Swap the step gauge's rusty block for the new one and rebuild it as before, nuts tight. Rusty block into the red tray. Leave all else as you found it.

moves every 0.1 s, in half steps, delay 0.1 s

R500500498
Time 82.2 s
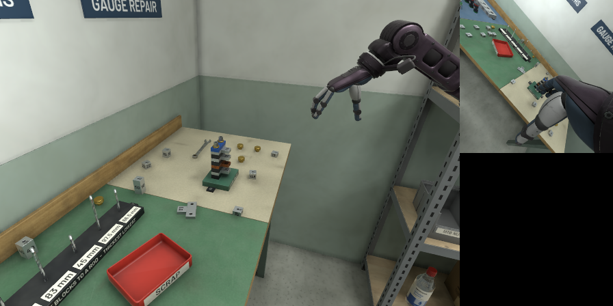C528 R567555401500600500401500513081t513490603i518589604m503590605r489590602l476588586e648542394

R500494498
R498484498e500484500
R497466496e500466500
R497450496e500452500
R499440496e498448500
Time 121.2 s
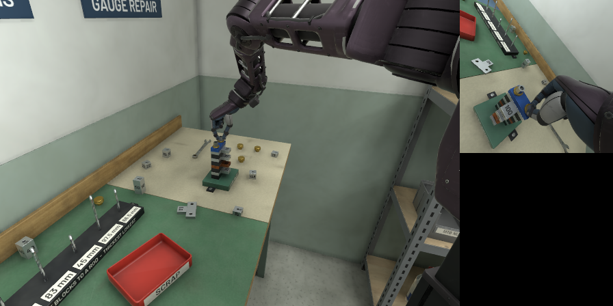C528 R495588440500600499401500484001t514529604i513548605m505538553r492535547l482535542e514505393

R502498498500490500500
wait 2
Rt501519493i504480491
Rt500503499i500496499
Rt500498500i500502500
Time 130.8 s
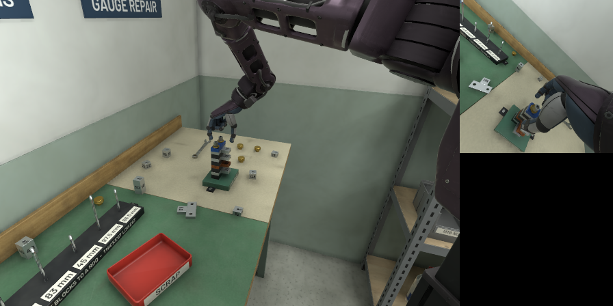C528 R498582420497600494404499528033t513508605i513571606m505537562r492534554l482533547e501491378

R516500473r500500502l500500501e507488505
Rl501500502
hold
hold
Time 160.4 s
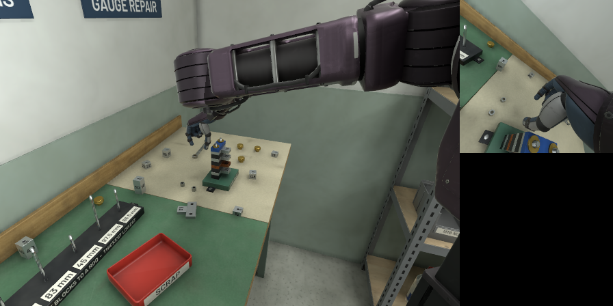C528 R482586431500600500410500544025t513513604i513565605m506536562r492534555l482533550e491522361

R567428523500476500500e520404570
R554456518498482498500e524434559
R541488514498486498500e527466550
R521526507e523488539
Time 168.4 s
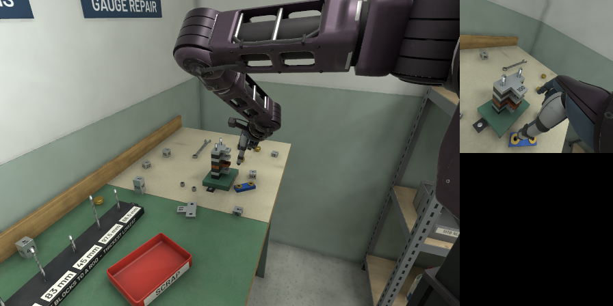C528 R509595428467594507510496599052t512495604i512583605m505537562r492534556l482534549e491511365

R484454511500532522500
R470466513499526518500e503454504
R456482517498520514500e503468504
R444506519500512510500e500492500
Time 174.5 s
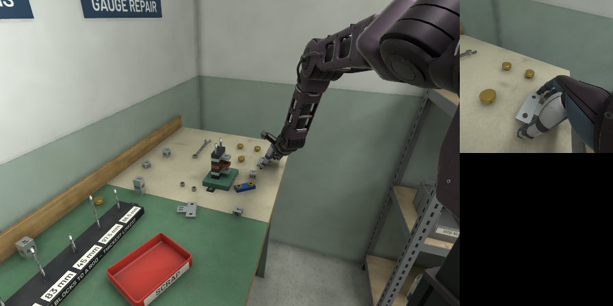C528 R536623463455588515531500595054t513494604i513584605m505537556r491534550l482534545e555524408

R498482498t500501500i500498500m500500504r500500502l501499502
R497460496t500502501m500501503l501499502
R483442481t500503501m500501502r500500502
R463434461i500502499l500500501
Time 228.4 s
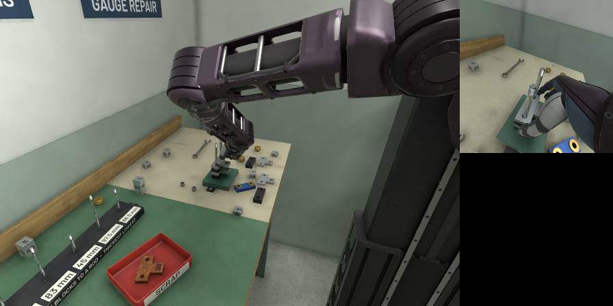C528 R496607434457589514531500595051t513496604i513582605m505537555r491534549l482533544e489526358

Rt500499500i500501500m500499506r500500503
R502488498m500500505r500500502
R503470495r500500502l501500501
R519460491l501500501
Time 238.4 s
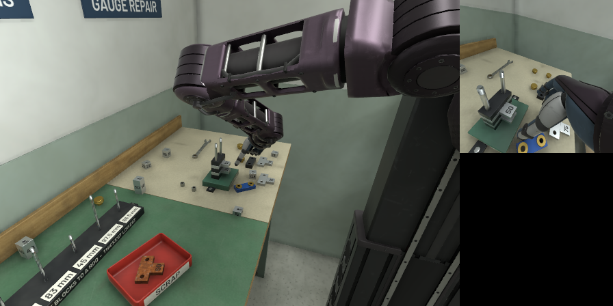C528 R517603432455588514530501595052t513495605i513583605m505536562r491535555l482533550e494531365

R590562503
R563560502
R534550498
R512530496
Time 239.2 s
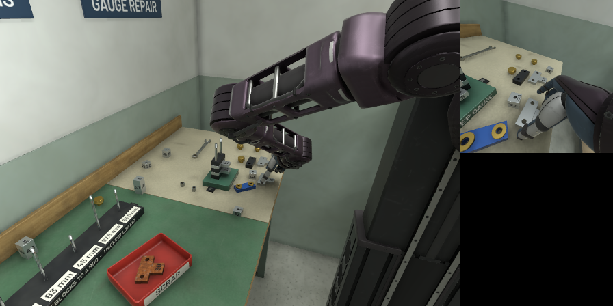C528 R533617433455588515531500595052t513495605i513583605m505536562r491534555l482533550e505543369

R504524499
R504530497
R502522498
R501512496
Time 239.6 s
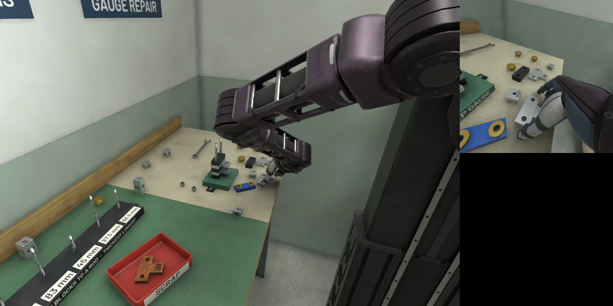C528 R533622433455588515531500595052t513495605i513583605m505536562r491534555l482533550e507546369

hold
R500500498
hold
hold
R502498498t500505500i500495500
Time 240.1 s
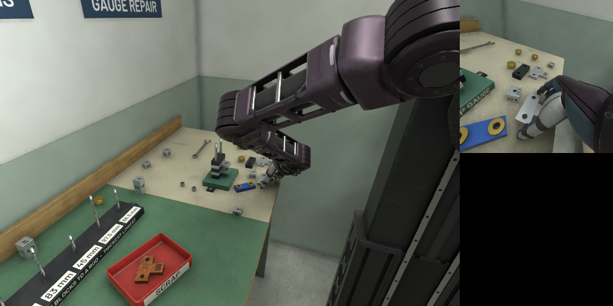C528 R533623433455588515531500595052t513495605i513583605m505536562r491534555l482533550e507546369

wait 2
Rt499505500i500496500
Rt499505500i500496500
Rt499505500i500496500
Rt500505500i500496500
Rt500505500i500496500
Rt500501500i500499500
Rt499507500i500494500m500500499r500500499l500500499
Rt500513500i501488500m500500497r500500497l500500498
Rt500517500i501484499l501500498
R502492498t500516500m500500497l501500498
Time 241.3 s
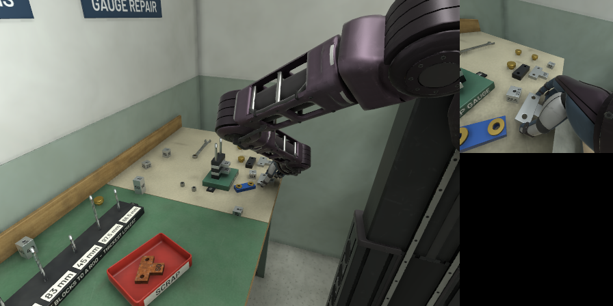C528 R533622433455588515531500595039t513503604i513573605m505536560r491534554l482533549e507546369

R502478498t500517500i501484499m500500497r500500498l501501498
R500452498r500500498
R500424498t501517499m500500497r500500498l500500498
R500400498
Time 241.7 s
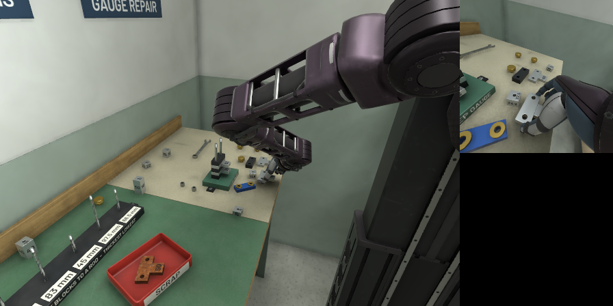C528 R533617433455588515531500595038t512504605i513573605m505536557r492534551l482534546e506544369

R500386498m500500498r500500498l500500498
R489382498m500500498r500501498
R475384498
R453396500
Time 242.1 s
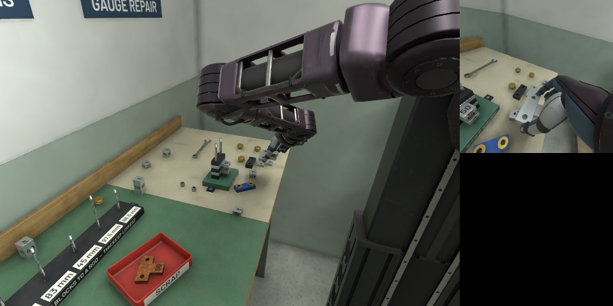C528 R531594433455588515531500595038t512504605i513573605m505537554r492534549l482534544e496531368

R429416500t502516499m500501499r500501498l500501499
R407446501
R392472499500500500500
R389492500
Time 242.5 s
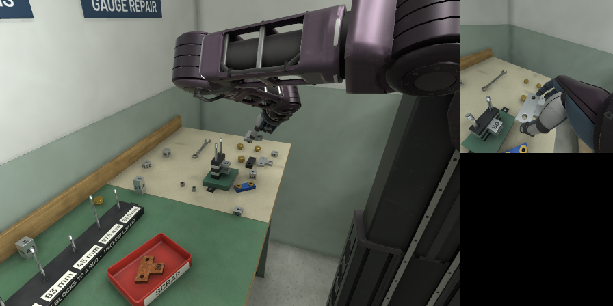C528 R518583434455588515531500595039t513504604i513573605m505537553r492535548l482535543e490521363

R391500500
R409508501
R439514498
R471516497
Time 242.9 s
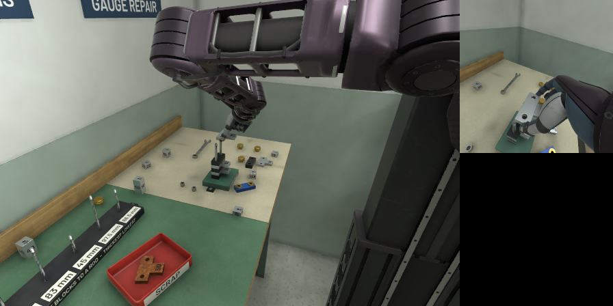C528 R497584434456588515531500595039t513504604i513573605m505538553r492535547l482535543e484513355

R491510497
hold
hold
hold
hold
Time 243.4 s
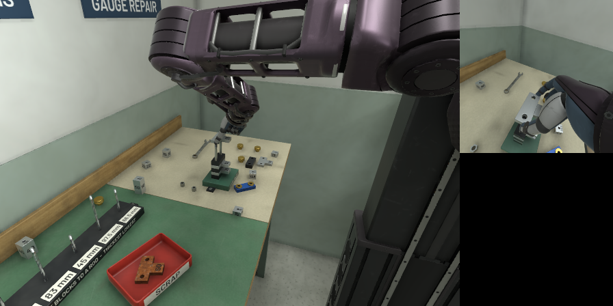C528 R496586434455588515531500595039t513504604i513573605m505538553r492535547l482535543e484513355

R501496496500502498500
R501498496
R501500496
R502504498
R504506497
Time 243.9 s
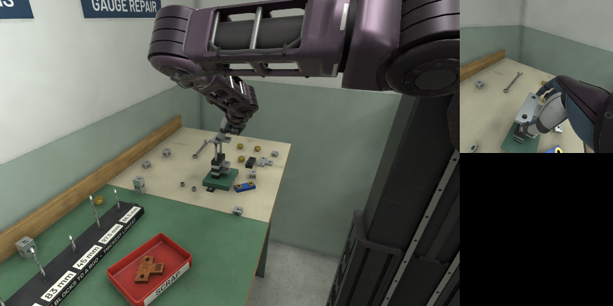C528 R496586434456589515532500595039t513504604i513573605m505538553r492535547l482535543e484513355

R502506498
R502506498
R502506498
R504508497
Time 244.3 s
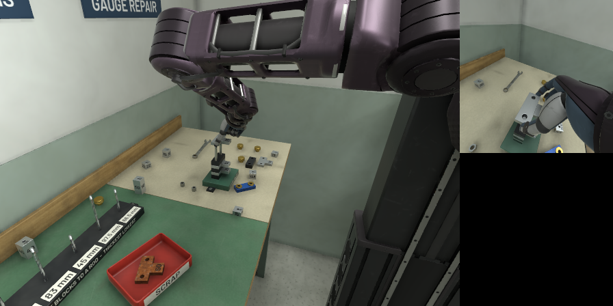C528 R496588434456589515532500595039t513504604i513573605m505538553r492535547l482535543e484514355

R502508498
R502504498
hold
hold
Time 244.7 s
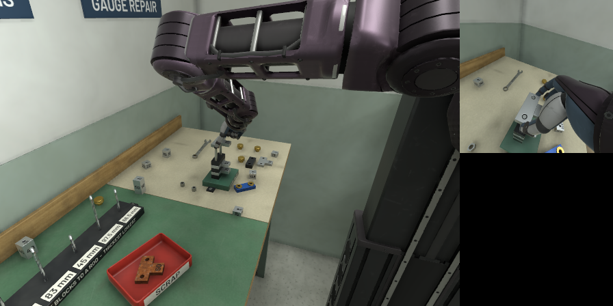C528 R496589434456589515532500595039t513504604i513573605m505538553r492535547l482535543e485514356

R501516496
R501536496
R502552498
R504552497
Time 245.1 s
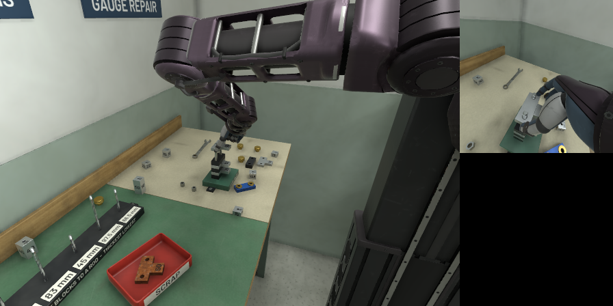C528 R496593434456589515532500595039t513504604i513573605m505538553r492535547l482535543e485516356

R504542497
R502528498
R502512498
hold
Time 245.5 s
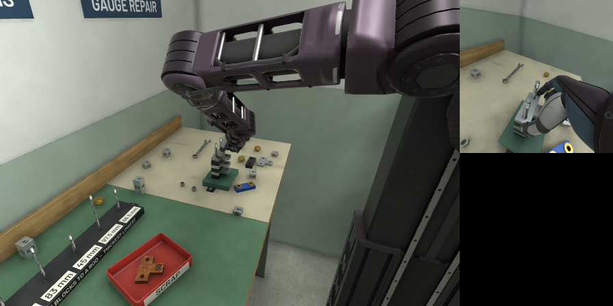C528 R496601434456589515531500595039t513503604i513573605m505538553r492535547l482535543e487521359

hold
R502500498t501513500i500488500r500501500
Rt500504500i500496500
Rt500499500i500501500r500499500
Rt500497500i500503500r500499500
Rt500495500i500505500
Rt499492500i500510500m500499504r500500502l500500501
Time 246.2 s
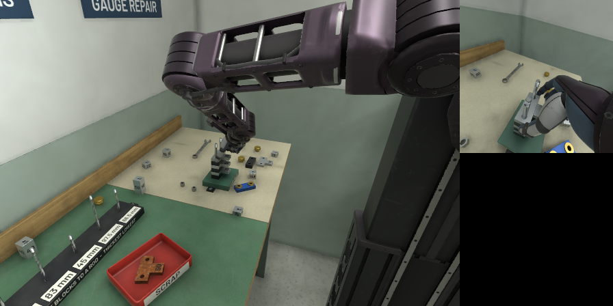C528 R496601434456589515532500595044t513500604i513576606m505538553r492535548l482535543e488521359

Rt499495500i500507500m500500505r500499505l500498505
Rm500500505
R501494496m500500505l500499502
R503478495m500500504r500500502l501500501
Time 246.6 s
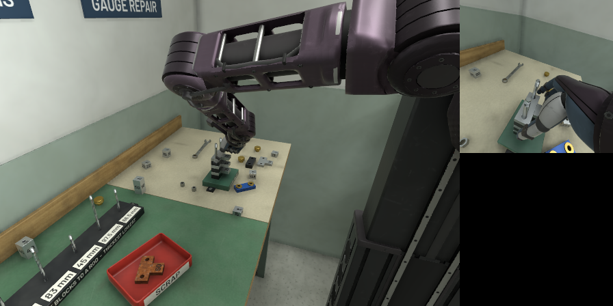C528 R496601434456589515532500595052t512495604i513583606m505537559r492534552l482533548e487521359

R507462495m500500503r500500502l501500501
R529460489m500500502
R553472487r500500502l500500501
R567492501l500500501
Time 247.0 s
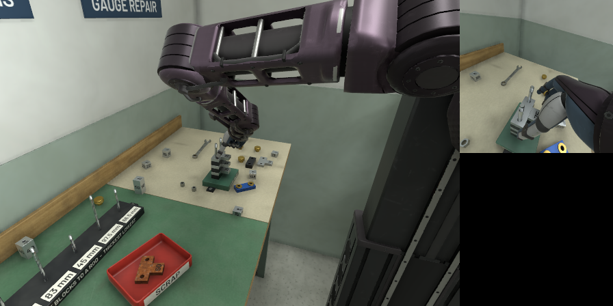C528 R500595433456589515532500595052t512495604i513583606m505537562r492534554l482533549e486518358

R569510523l500500501
R563528552l500500501
R557540576
R553546587500500502500
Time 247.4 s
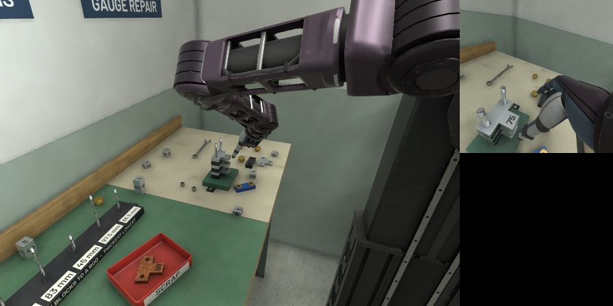C528 R511598439456589515532500595052t512495604i513583606m505537562r492534555l482533550e491524363

R551550587
R547556577
R539562567
R526558544
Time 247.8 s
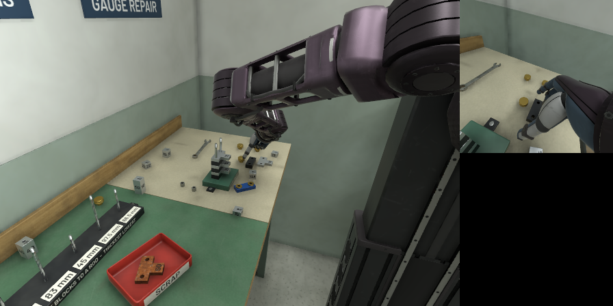C528 R521610457456589514531501595052t512495604i513583606m505537562r492534555l482533550e509539376

R514546524
R505526505
R502510498
hold
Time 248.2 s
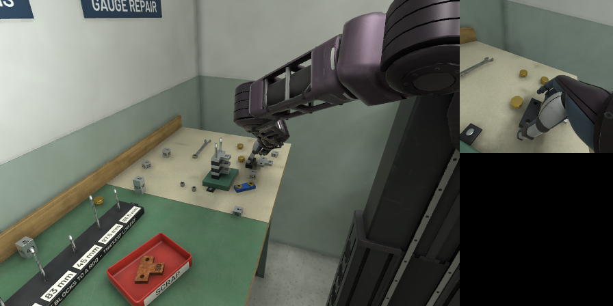C528 R523616460456588515531500595052t512495604i513583606m505537562r492534555l482533550e515543378

hold
R502514500
R504526501500498500500
R504530501
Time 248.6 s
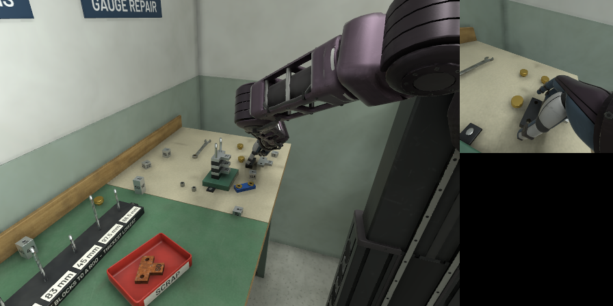C528 R523619460456588514531500595052t512495604i513583606m505537562r492534555l482533550e517545379

R504522499
R502514498
hold
hold
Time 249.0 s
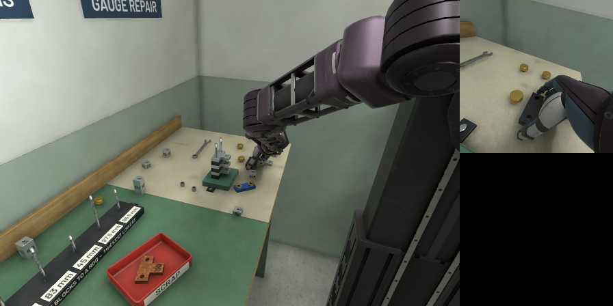C528 R523622461456588514531500595052t512495604i513583606m505537562r492534555l482533550e520547379

hold
Rt500506500i500496500
hold
Ri500496500
Rt500505500i500496500
Rt500505500i500496500
Rt500505500
Rt500500501i500497500
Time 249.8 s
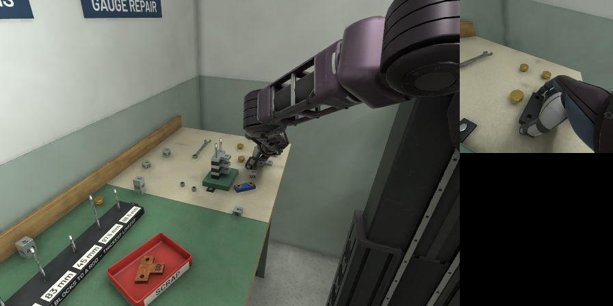C528 R523622461456588514531500595041t513503604i513576606m505537562r492534555l482533550e520547379

Rt500503500i500498500
Rt500509500i500492500m500500498r500500499l500500499
Rt501516499i501487500m500500497r500500497l501500498
R502496498t501516499i501485500
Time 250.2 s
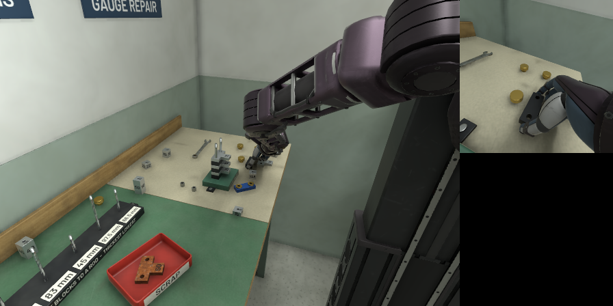C528 R523622461456588514531500595039t513504605i513575605m505537561r492534555l482533549e520547379

R502484498t500516499i501484499m500500497l501501498
R502464498t500516499m500500497r500500498l501500498
R502434498r500500498
R499408496t501516499m500500497r500500498l500500498
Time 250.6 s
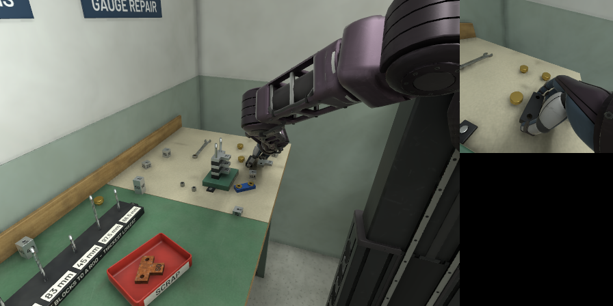C528 R523619461456588514531500595038t512505604i513574605m505537558r492534552l483533547e517544379

R499390494
R495380493m500500498r500500498l500500498
R487380484m500500498r500500498l500500498
R473386472
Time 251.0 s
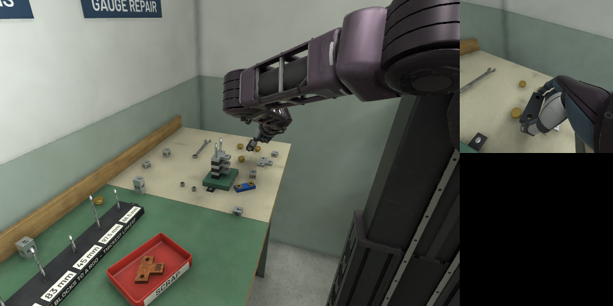C528 R522599460456588514531500595038t512505605i513574605m505537555r492534550l482533545e506533377

R454408453
R435432438m500501499r499501499l500501499
R421462426
R414484421
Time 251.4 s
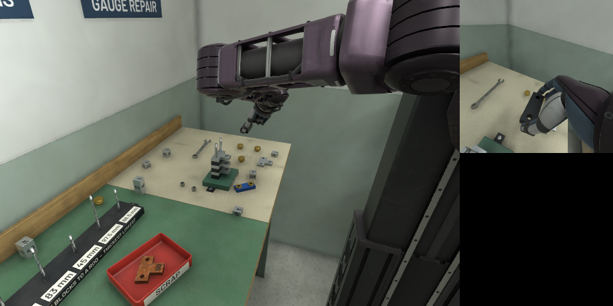C528 R513583451456588515531500595038t512505605i513574605m505537553r492534548l482534543e493522367

R414498419
R421504424t502516499r500501499l500501500
R442512443
R466516465
